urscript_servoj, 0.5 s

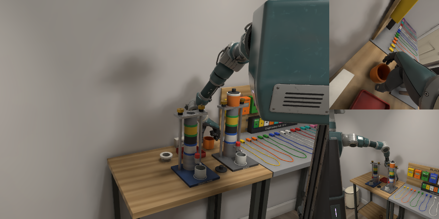R joints 48 76 -107 61 -103 58 -39, 228 -679 53, 1 1 -100, -77 -64 -1, 76, tips 14 1 124, 24 92 125, 6 93 125, -10 41 66, -22 39 59. Torso joints 858. Base. Camera 169 578 595, 22 -93 -29, -97 -23 -1
servoj([0.8401, 1.3289, -1.8697, 1.0648, -1.8010, 1.0199, -0.6776])
rq_move(52)
set_thumb([0.014, 0.001, 0.124])
set_index([0.024, 0.092, 0.125])
set_middle([0.006, 0.093, 0.125])
set_ring([-0.010, 0.041, 0.066])
set_little([-0.022, 0.039, 0.059])
set_torso([0.858])
set_base([0.000, 0.000, 0.0000])

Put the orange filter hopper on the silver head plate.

servoj([0.8412, 1.3290, -1.8691, 1.0649, -1.8016, 1.0205, -0.6779])
rq_move(83)
set_thumb([0.015, 0.007, 0.124])
set_index([0.024, 0.085, 0.125])
set_middle([0.006, 0.086, 0.125])
set_ring([-0.010, 0.041, 0.065])
set_little([-0.021, 0.039, 0.059])
set_base([0.000, 0.000, -0.0001])
